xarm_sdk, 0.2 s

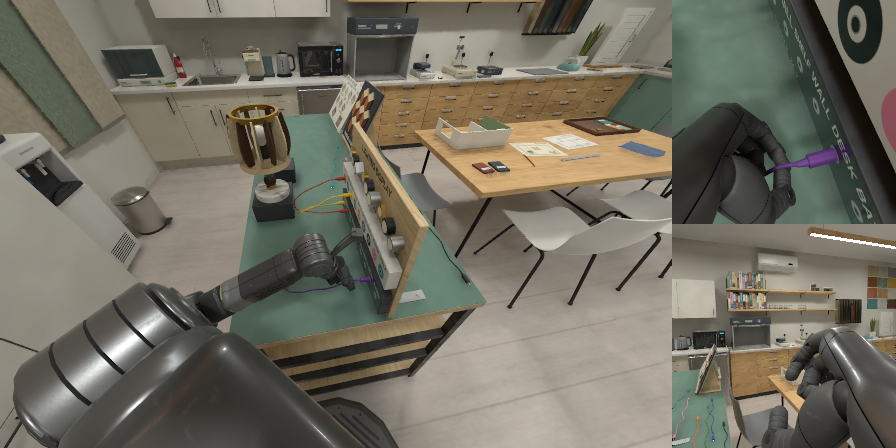R 384 -334 452, 38 79 -49, 78 1 62, 15, tips 17 25 107, 17 68 108, 6 43 75, -10 40 66, -22 39 60. L 361 199 48, 7 -58 -81, -62 -66 42, 0, tips 16 -42 106, 19 -49 108, 7 -45 62, -10 -44 56, -22 -42 51. Base. Head 35 44. Camera 59 45 609, 59 41 -69, 57 -82 0
right.set_servo_cartesian([384.2, -333.7, 452.1, 128.1, -38.0, 128.7])
right.set_gripper_position(137)
right.move_thumb(17.2, 25.5, 106.5)
right.move_index(17.2, 68.5, 107.6)
right.move_middle(6.4, 43.4, 74.7)
right.move_ring(-9.8, 40.2, 66.2)
right.move_little(-21.7, 39.0, 59.8)
left.set_servo_cartesian([361.4, 198.8, 48.1, 152.5, -24.3, -31.2])
left.set_gripper_position(0)
left.move_thumb(16.0, -41.9, 106.3)
left.move_index(19.4, -49.4, 108.3)
left.move_middle(6.7, -45.0, 62.2)
left.move_ring(-10.1, -43.7, 55.5)
left.move_little(-21.8, -41.8, 50.9)
base.move(0.0, 0.0, 0.0)
head.move(34.8, 43.6)

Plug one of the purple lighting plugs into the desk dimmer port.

right.set_servo_cartesian([383.4, -332.5, 452.7, 128.2, -37.9, 128.7])
right.set_gripper_position(135)
right.move_thumb(17.3, 25.4, 106.5)
right.move_index(17.2, 68.6, 107.7)
right.move_middle(6.2, 43.6, 75.2)
right.move_ring(-9.9, 40.3, 66.7)
right.move_little(-21.3, 39.0, 59.0)
left.set_servo_cartesian([358.5, 201.3, 47.9, 152.4, -24.3, -31.2])
left.move_thumb(20.5, -60.4, 93.3)
left.move_index(23.9, -31.4, 92.3)
left.move_middle(6.7, -44.8, 61.7)
left.move_ring(-10.2, -43.8, 55.4)
left.move_little(-21.4, -41.7, 51.0)
base.move(-0.2, 0.2, 0.0)
head.move(34.8, 43.5)
